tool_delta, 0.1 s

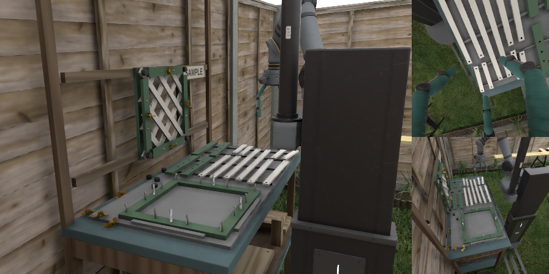R 294 253 1497, 0 100 0, -100 0 8, 116. Base. Camera 476, 0 22 98, 100 1 0

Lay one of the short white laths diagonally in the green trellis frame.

R492490516499499482491
